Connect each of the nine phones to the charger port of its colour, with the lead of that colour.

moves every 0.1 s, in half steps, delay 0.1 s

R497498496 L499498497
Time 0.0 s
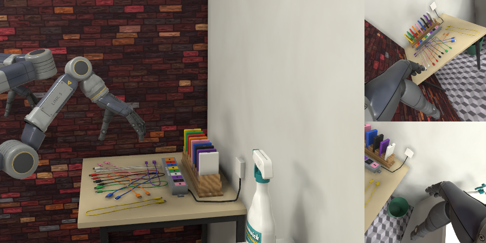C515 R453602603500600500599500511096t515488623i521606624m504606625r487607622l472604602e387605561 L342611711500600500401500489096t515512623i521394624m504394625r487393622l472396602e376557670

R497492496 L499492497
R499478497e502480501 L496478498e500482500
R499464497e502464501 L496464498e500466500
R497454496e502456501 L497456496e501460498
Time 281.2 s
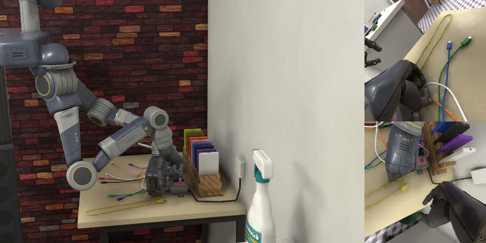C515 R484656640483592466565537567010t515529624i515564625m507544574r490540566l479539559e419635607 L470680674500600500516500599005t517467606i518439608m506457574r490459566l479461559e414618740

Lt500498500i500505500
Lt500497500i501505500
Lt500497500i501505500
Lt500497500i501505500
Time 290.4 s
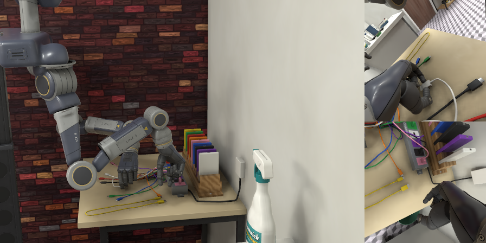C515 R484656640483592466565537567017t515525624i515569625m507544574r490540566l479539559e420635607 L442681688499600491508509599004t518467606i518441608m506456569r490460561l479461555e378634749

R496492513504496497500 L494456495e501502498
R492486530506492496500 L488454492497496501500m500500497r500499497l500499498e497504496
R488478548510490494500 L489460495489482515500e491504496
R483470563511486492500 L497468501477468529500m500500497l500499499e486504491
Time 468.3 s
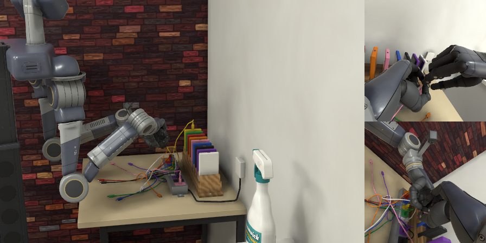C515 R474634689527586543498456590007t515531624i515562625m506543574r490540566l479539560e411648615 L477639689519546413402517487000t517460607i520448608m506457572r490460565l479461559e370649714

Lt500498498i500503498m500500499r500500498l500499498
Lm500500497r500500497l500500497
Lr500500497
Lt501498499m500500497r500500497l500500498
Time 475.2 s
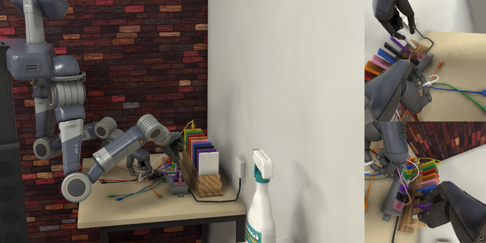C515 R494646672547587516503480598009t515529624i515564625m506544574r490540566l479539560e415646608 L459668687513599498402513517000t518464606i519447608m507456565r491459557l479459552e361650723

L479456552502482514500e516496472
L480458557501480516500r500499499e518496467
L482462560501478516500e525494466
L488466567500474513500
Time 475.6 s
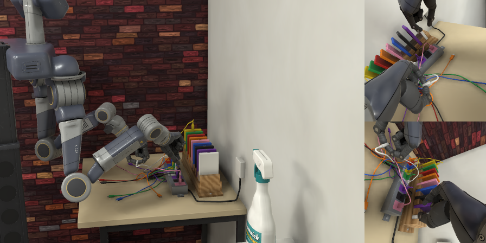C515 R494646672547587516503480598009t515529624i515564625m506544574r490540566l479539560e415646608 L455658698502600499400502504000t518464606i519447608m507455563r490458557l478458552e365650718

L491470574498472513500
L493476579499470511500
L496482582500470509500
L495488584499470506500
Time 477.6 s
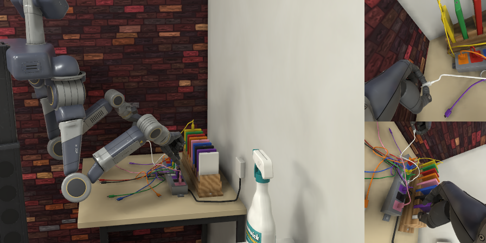C515 R494646672547587516503480598009t515529624i515564625m506544574r490540566l479539560e415646608 L454655763504600503423505436000t518464606i519447608m507455563r490458556l478458551e375648715

hold
hold
hold
hold
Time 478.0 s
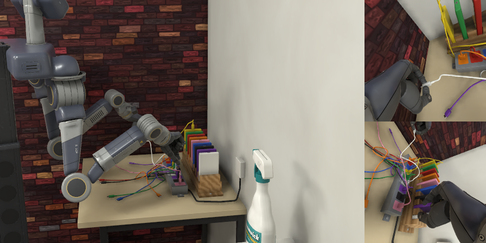C515 R494646672547587516503480598009t515529624i515564625m506544574r490540566l479539560e415646608 L454655763504600503423505436000t518464606i519447608m507455563r490458556l478458551e375648715

hold
hold
hold
hold
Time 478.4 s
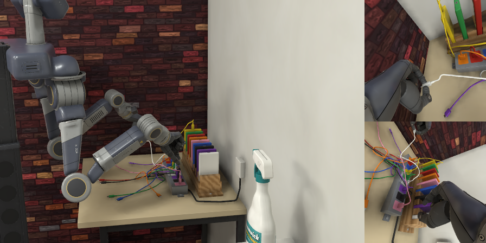C515 R494646672547587516503480598009t515529624i515564625m506544574r490540566l479539560e415646608 L454655763504600503423505436000t518464606i519447608m507455563r490458556l478458551e375648715

hold
hold
hold
hold
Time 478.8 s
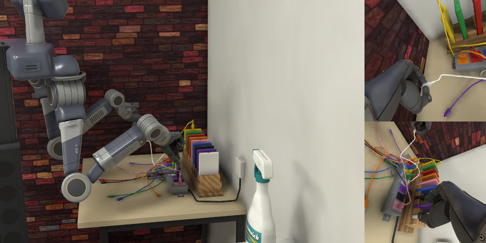C515 R494646672547587516503480598009t515529624i515564625m506544574r490540566l479539560e415646608 L454655763504600503423505436000t518464606i519447608m507455563r490458556l478458551e375648715

hold
hold
R494496508502490496500t500495500i500506500 L499496493487504494500
R488494516505478494500 L501490480476512486500
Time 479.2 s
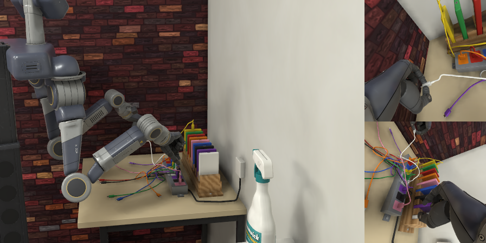C515 R494646672547587516503480598009t515529624i515564625m506544574r490540566l479539560e415646608 L454655763504600503423505436000t518464606i519447608m507455563r490458556l478458551e375648715

R477488529510462489500 L505482462464518478500
R469484541512450484500 L507476444455522474500
R465480550513444482500 L511472430450524474500e499500497
R465478554515444483500 L512472424450526474500e495500496
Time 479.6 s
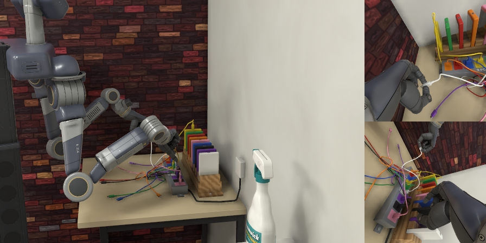C515 R490643679547581534476475594017t515525624i516569625m506544574r490540566l479539560e417644606 L456652754517596477416501445000t518464606i519447608m507455563r490458556l478458551e374648716

R464478556514444485500 L515474423449526471500e487502500
R461478559514444485500 L514476429451524472500
R458474560515444483500 L508480446459520478500
R458474560515444483500 L504488464468516483500
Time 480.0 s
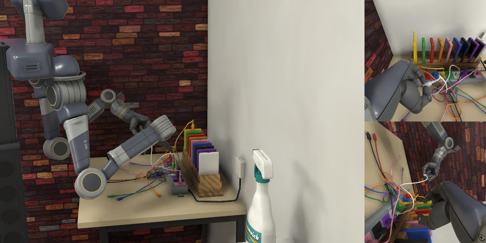C515 R482638692536571560437472572017t515525624i516570625m506544574r490540566l479539560e428640603 L460645737526576441408502462000t518464606i519447608m507455563r490458556l478458551e371649716

R461476559515444483500e575470514 L501494483483508490500
R463478558516444481500e577466524
R464478556516444481500e574468535 L499498497498500499500
R463480555518444482500e571466547
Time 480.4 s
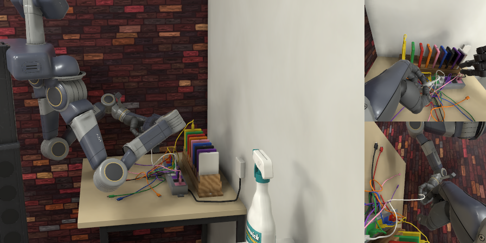C515 R473633706515560579410476536017t515525624i516570625m506544574r490540566l479539560e444634606 L461643732527565429405504468000t518464606i519447608m507455563r490458556l478458551e369649717

R467482555518446480500
R470486554518448480500
R474492545515458483500
R482498533511470487500
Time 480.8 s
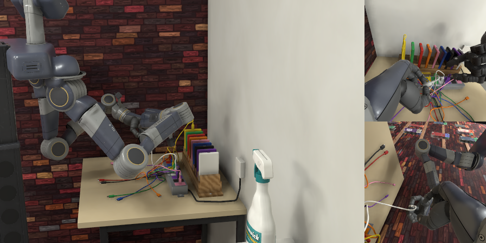C515 R466629717492550586401487498017t515525624i516570625m506544574r490540566l479539560e459627618 L461643731527565429405504468000t518464606i519447608m507455563r490458556l478458551e369649717

R491500518505486494500
hold
hold
R499500497500500500500
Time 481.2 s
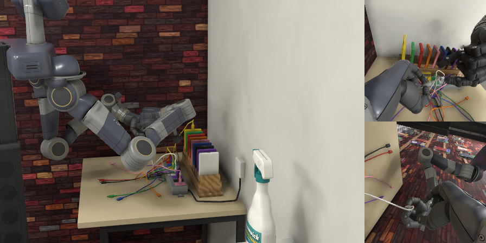C515 R462628723479545587402494479017t515525624i516570625m506544574r490540566l479539560e462624624 L461643731527565429405504468000t518464606i519447608m507455563r490458556l478458551e369649717

L497500501
hold
R496500503498500499500t500502500i500498500
R490508522489502495500t500505499i500496499m500500499l500500499
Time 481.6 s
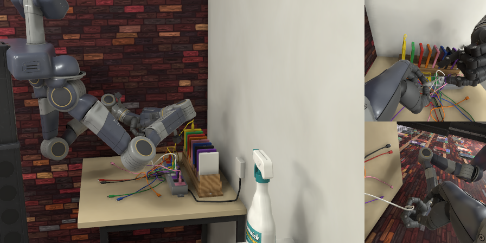C515 R463628723479545587402494479017t515525624i516570625m506544574r490540566l479539560e462624624 L461643732527565429405504468000t518464606i519447608m507455563r490458556l478458551e369649717

R482518538482504491500t500501500i500498500m500500499e520480523
R484530532486504493500t500504499i500497499
R490538515t500499501i499500501m500500501l501500500
R496532503t500504499i500497499m499500500
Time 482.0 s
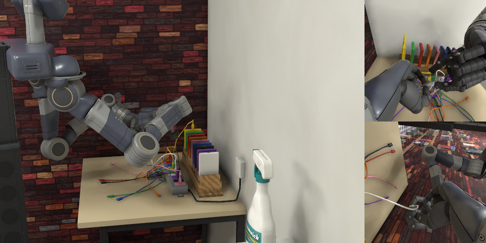C515 R461632728482553583402497481013t515527624i516567625m506544574r490540566l478539559e465622628 L461643732527565429405504468000t518464606i519447608m507455563r490458556l478458551e369649717

R498520499t501508498i501492498m500500497r500500497l500500498
Rt500498500i500501500m500500501r500500501l500500501
R496502498m500500501r500500501l500500501
Ri499506502
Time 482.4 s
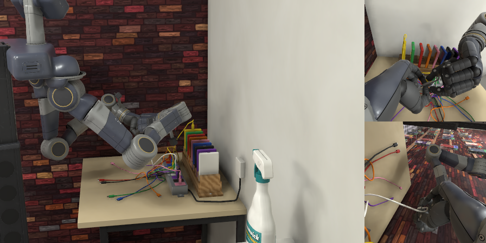C515 R460638729483554582402497482005t516533623i516562624m506543572r490540565l479539558e463624628 L461643732527565429405504468000t518464606i519447608m507455563r490458556l478458551e369649717

Ri499504501
R498498499502500501500t500503501i499499501
R499500502505498503500t500505500i500495500
R501502503508496502500t500505500i500494500
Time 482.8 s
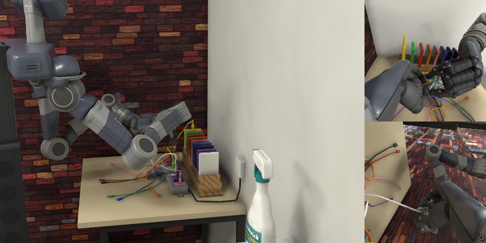C515 R460638729483554583402497482013t515527624i515568626m506543574r490540566l479539560e463624628 L461643732527565429405504468000t518464606i519447608m507455563r490458556l478458551e369649717

R499502502506498501500t500505500i501492500
R499502502t500504500i501492499
Rt500504500i501491499
Rt500504500i501491499
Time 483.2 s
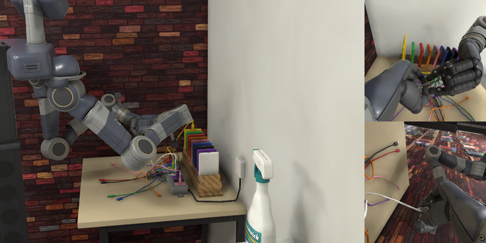C515 R460638729480550584402496480005t515533625i515562627m506543574r490540566l479539560e462625628 L461643732527565429405504468000t517464606i519446608m507455563r490458556l478458551e369649717

Rt500504500
Rt500505500i501492499
Rt500505500i501492499
Rt500506500i501496499
